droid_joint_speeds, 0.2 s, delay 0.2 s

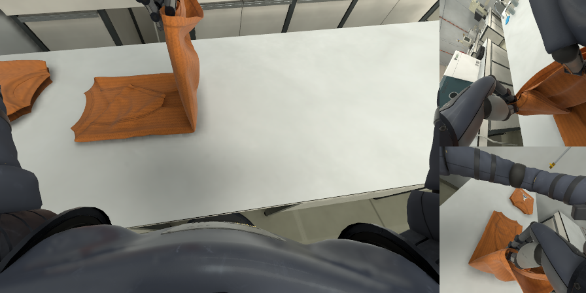R joints 116 11 -82 83 122 -70 -13, 435 117 295, 0 -1 -100, 1 100 -1, 0, tips 15 38 125, 22 51 126, 3 50 125, -12 46 122, -28 48 109. L joints 103 36 -68 77 97 -81 -27, 618 146 295, 25 9 -97, -39 92 -2, 0, tips 13 -42 124, 21 -51 126, 5 -51 126, -13 -47 122, -28 -49 109. Torso joints 652. Base. Head 3 62. Camera 115 4 444, 47 3 -88, 5 -100 0

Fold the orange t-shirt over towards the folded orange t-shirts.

[0.02, 0.07, -0.01, 0.07, -0.02, 0.02, 0.08, 1.00, 0.000, 0.000, 0.000, 0.000, 0.000, 0.000, 0.000, 0.000, 0.000, 0.000, 0.000, 0.000, 0.000, 0.000, 0.000, -0.01, -0.08, 0.00, -0.06, -0.01, 0.01, -0.03, 1.00, 0.000, 0.000, 0.000, 0.000, 0.000, 0.000, 0.000, 0.000, 0.000, 0.000, 0.000, 0.000, 0.000, 0.000, 0.000, 0.000, 0.000, 0.000, 0.08, 0.00, 0.00]
